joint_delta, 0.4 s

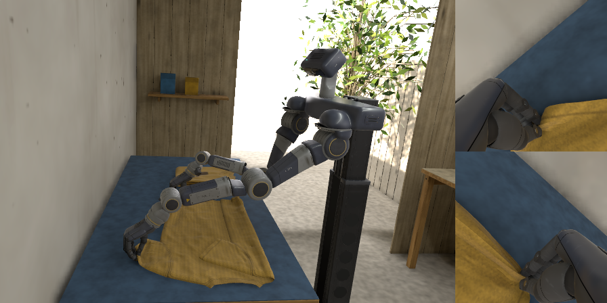R joints -20 34 43 72 -9 -63 -24, 611 -242 817, 0 -1 -100, 100 0 0, 0, tips 15 38 125, 21 51 126, 4 51 126, -13 47 121, -28 49 109. L joints 5 64 9 13 -2 -40 -10, 749 255 816, 0 1 -100, -100 -1 0, 0, tips 15 -40 125, 23 -52 126, 5 -50 125, -12 -47 122, -28 -49 109. Torso joints 603. Base. Camera 619 1414 1494, -14 -96 -25, -99 12 7

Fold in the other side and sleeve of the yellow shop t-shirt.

R498496500514502488499500t505538480i498478490m501489494r500500500l500500500 L491457501615502425499500t505463481i496521490m500509495r500499500l500500500 B500500500
